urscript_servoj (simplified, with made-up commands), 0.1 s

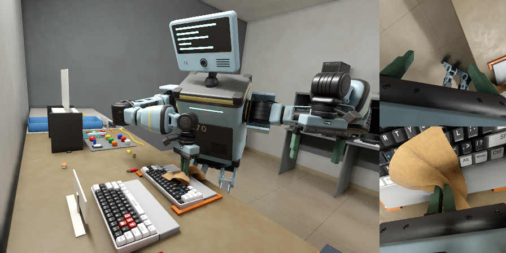R joints 111 13 -88 111 -98 92 -53, 385 12 40, 0 2 -100, -49 -87 -2, 5. L joints 136 81 -85 115 -78 108 -125, 401 432 208, 1 0 -100, 34 -94 0, 110. Torso joints 376. Base. Camera 1053 303 375, -90 -39 -20, -41 91 9
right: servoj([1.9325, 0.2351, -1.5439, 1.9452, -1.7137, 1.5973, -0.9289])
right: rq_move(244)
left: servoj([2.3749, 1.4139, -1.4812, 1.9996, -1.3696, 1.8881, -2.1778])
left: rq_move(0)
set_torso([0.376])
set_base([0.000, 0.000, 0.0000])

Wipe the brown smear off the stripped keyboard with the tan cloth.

right: servoj([1.9247, 0.2841, -1.5520, 2.0157, -1.7155, 1.6033, -0.9062])
right: rq_move(255)
left: servoj([2.3747, 1.4129, -1.4814, 1.9974, -1.3705, 1.8884, -2.1792])
